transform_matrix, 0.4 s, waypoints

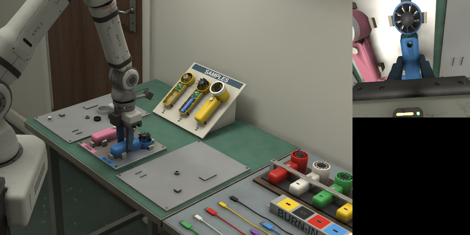R 358 -319 43, 0 0 -100, -75 -66 0, 33. Base. Camera -1230 -451 942, 89 -1 -45, 0 -100 2
matrix: 0.663 -0.749 -0.003 0.358 -0.749 -0.663 0.000 -0.319 -0.002 0.003 -1.000 0.043; gripper: 0.033
base: 0.000 0.000 0.000

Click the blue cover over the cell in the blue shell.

matrix: 0.663 -0.749 -0.002 0.358 -0.749 -0.663 -0.001 -0.319 -0.001 0.003 -1.000 0.032; gripper: 0.000
